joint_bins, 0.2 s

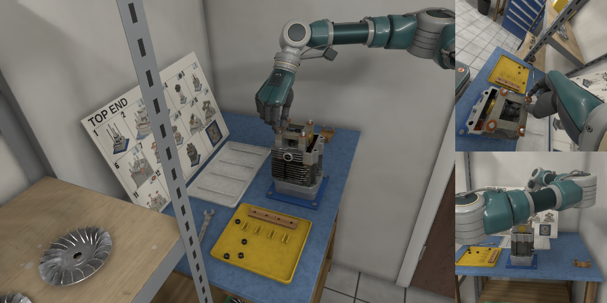R joints 109 62 -105 88 130 -72 -58, 535 -238 1020, -1 1 -100, 21 98 0, 6, tips 15 32 124, 15 62 126, 7 44 73, -10 41 65, -21 39 58. Torso joints 645. Base. Camera 308 440 1443, 41 -72 -57, -90 -43 -10

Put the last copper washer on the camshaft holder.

128 128 128 128 128 128 128 7 128 128 128 128 128 128 128 128 128 128 128 128 128 128 128 128 128 128 128
